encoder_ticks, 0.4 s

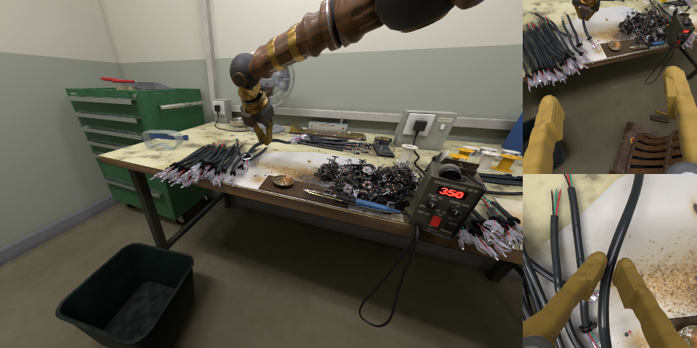R joints 96 17 61 53 79 70 110, 682 -266 847, 32 -39 -86, -90 -40 -16, 9. L joints 159 50 20 123 13 -27 116, 430 142 1073, 28 -83 -49, -80 -48 35, 100. Torso joints 331. Camera 172 -36 1004, 82 -35 -45, -39 -92 1
3139,2243,2747,2649,2945,2843,3300,9,3852,2611,2275,3444,2198,1738,3366,100,331

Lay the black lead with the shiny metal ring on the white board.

3096,2269,2733,2592,2947,2849,3384,1,3852,2611,2275,3444,2198,1739,3366,100,331
